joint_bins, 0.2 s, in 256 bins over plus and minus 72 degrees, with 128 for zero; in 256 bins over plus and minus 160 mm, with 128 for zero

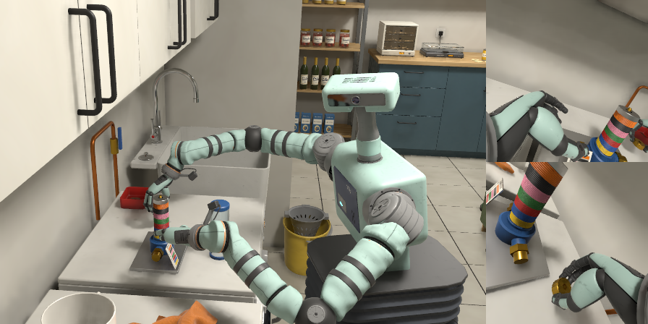R joints 74 67 -57 84 95 -64 33, 643 -276 72, 0 0 -100, 94 35 0, 21, tips 13 21 105, 20 55 105, 4 54 105. L joints 54 36 -29 102 58 -53 102, 613 20 149, 14 -90 -40, -99 -15 0, 41, tips 13 -3 104, 12 -76 105, 5 -37 62. Torso joints 196. Base. Camera 642 1286 832, -16 -92 -36, -99 16 2

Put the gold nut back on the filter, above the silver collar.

134 128 131 126 141 119 117 22 128 128 128 128 128 128 128 128 128 128 128 128 128 128 128 128 127 128 128 128 128 128 128 128 128 128 128 128 128 128
